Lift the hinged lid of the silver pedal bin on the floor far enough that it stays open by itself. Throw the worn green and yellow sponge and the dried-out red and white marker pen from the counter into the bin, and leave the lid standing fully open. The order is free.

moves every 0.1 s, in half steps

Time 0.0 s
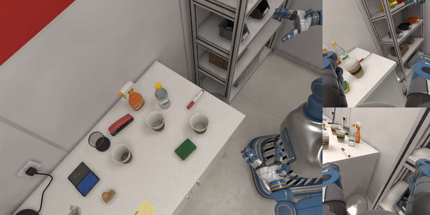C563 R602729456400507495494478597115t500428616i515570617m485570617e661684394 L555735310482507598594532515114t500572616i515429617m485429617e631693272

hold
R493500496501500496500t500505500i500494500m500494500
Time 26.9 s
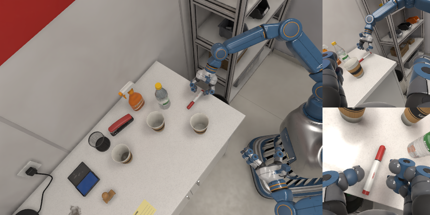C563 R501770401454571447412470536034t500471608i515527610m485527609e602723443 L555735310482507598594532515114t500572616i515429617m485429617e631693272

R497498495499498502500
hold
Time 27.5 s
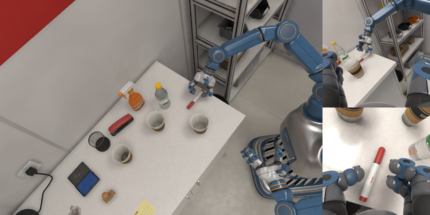C563 R498773399453570446412469536034t500471608i515527610m485527609e600725442 L555735310482507598594532515114t500572616i515429617m485429617e631693272

R475546489
R479546490500502500500
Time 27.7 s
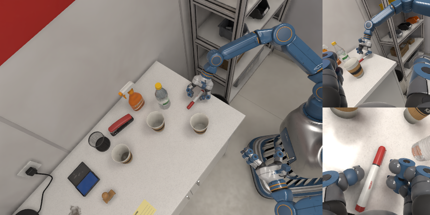C563 R495779398453570447412470537034t500471608i515527610m485527609e597728441 L555735310482507598594532515114t500572616i515429617m485429617e631693272

R487540494
R496532499
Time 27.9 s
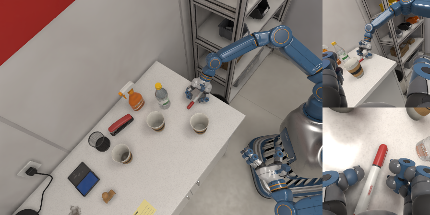C563 R494783398453571447412470537034t500471608i515527610m485527609e595731441 L555735310482507598594532515114t500572616i515429617m485429617e631693272

R500524500
R501514498
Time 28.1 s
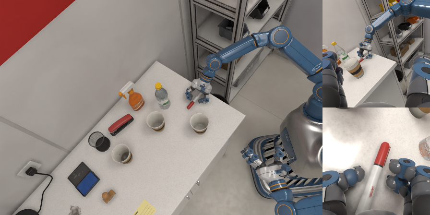C563 R494784397453570447412469537033t500472607i515527610m485527609e594732441 L555735310482507598594532515114t500572616i515429617m485429617e631693272

R500508500
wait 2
Rt500503501i500495500m500495500
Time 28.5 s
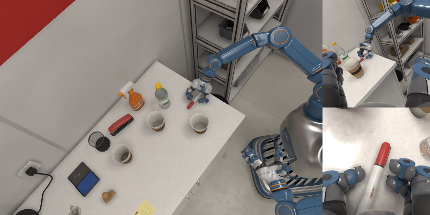C563 R494785397453570447412470537032t500472607i515527610m485527609e594732441 L555735310482507598594532515114t500572616i515429617m485429617e631693272

Rt500504501
Ri500494500m500495500
